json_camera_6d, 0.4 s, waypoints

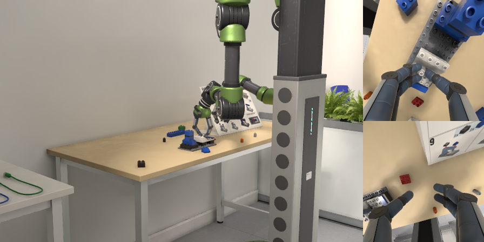R 217 -4 2475, 0 98 17, 84 -9 53, 40, tips 0 -29 145, 12 28 147, -12 28 147. L 109 68 2323, 4 99 16, -95 -1 30, 5, tips 0 11 145, 12 -12 147, -12 -10 146. Base. Camera 1310, 0 -98 -17
{"right": {"position": [0.217, -0.004, 2.475], "rotation": [-0.539, -0.147, 0.830, 0.843, -0.093, 0.530], "gripper": 0.040, "thumb": [0.000, -0.029, 0.145], "index": [0.012, 0.028, 0.147], "middle": [-0.012, 0.028, 0.147]}, "left": {"position": [0.109, 0.068, 2.323], "rotation": [-0.297, 0.162, -0.941, -0.954, -0.009, 0.300], "gripper": 0.005, "thumb": [0.000, 0.011, 0.145], "index": [0.012, -0.012, 0.147], "middle": [-0.012, -0.010, 0.146]}, "base": [0.000, 0.000, 0.000]}

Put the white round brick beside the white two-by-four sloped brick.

{"right": {"position": [0.217, -0.004, 2.475], "rotation": [-0.539, -0.147, 0.830, 0.843, -0.093, 0.530], "gripper": 0.040, "thumb": [0.000, -0.028, 0.145], "index": [0.012, 0.028, 0.147], "middle": [-0.012, 0.029, 0.147]}, "left": {"position": [0.109, 0.061, 2.322], "rotation": [-0.297, 0.162, -0.941, -0.954, -0.010, 0.300], "gripper": 0.011, "thumb": [0.000, 0.015, 0.145], "index": [0.012, -0.016, 0.147], "middle": [-0.012, -0.014, 0.146]}, "base": [0.000, 0.000, 0.000]}
